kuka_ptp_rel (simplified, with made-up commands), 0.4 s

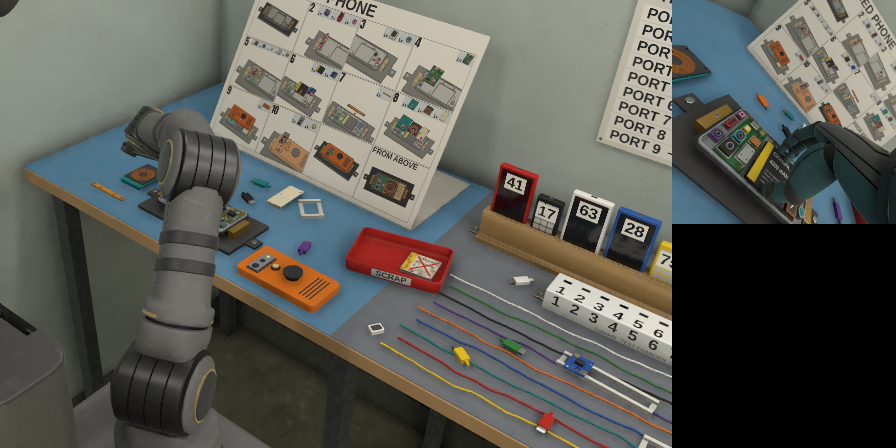R joints -21 34 37 87 -64 58 85, 469 336 44, 2 -4 -100, 100 -6 2, 38, tips 11 14 104, 19 66 105, 3 62 105. Torso joints 405. Base. Camera -364 -495 804, 69 45 -56, 58 -81 7

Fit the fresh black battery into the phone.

PTP_REL {A1 0.01, A2 0.11, A3 -0.08, A4 -0.05, A5 -0.06, A6 -0.10, A7 -0.01}
GRIP(37.3)
SET_thumb({thumb_x -0.4, thumb_y -13.4, thumb_z 1.9})
SET_index({index_x -0.2, index_y 9.9, index_z 1.6})
SET_middle({middle_x 0.0, middle_y 7.0, middle_z 1.8})
